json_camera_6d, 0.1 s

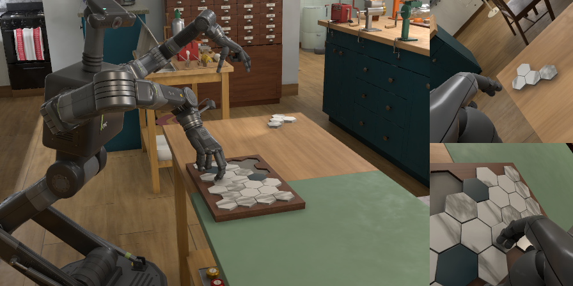R -16 85 1510, -2 93 37, 70 28 -65, 61, tips 15 9 124, 24 85 126, 6 85 125, -10 40 66, -22 39 59. L 73 -296 2048, 3 94 34, -100 4 -3, 96, tips 15 12 123, 23 -106 124, 6 -106 125, -10 -40 71, -21 -37 69. Base. Camera 640, -3 -94 -34
{"right": {"position": [-0.016, 0.085, 1.510], "rotation": [0.709, -0.251, 0.659, 0.705, 0.279, -0.653], "gripper": 0.061, "thumb": [0.015, 0.009, 0.124], "index": [0.024, 0.085, 0.126], "middle": [0.006, 0.085, 0.125], "ring": [-0.010, 0.040, 0.066], "little": [-0.022, 0.039, 0.059]}, "left": {"position": [0.073, -0.296, 2.048], "rotation": [0.040, 0.334, -0.942, -0.999, 0.040, -0.029], "gripper": 0.096, "thumb": [0.015, 0.012, 0.123], "index": [0.023, -0.106, 0.124], "middle": [0.006, -0.106, 0.125], "ring": [-0.010, -0.040, 0.071], "little": [-0.021, -0.037, 0.069]}, "base": [0.000, 0.000, 0.000]}

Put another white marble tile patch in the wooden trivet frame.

{"right": {"position": [-0.016, 0.085, 1.510], "rotation": [0.709, -0.251, 0.659, 0.704, 0.280, -0.652], "gripper": 0.060, "thumb": [0.015, 0.008, 0.124], "index": [0.024, 0.084, 0.125], "middle": [0.006, 0.084, 0.125], "ring": [-0.010, 0.040, 0.066], "little": [-0.021, 0.039, 0.059]}, "left": {"position": [0.073, -0.296, 2.048], "rotation": [0.040, 0.335, -0.941, -0.999, 0.040, -0.028], "gripper": 0.096, "thumb": [0.015, 0.012, 0.123], "index": [0.023, -0.106, 0.124], "middle": [0.006, -0.106, 0.125], "ring": [-0.010, -0.040, 0.070], "little": [-0.021, -0.038, 0.062]}, "base": [0.000, 0.000, 0.000]}
